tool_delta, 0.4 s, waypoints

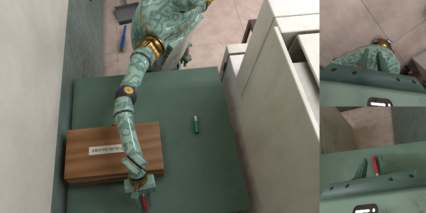R -85 1167 237, 12 85 -51, -98 2 -20, 32. L 138 1767 1381, 0 100 1, 68 1 -73, 24. Base. Camera 2086, -2 87 50, 100 2 0

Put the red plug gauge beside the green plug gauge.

R478501537 L500500500 B500500500
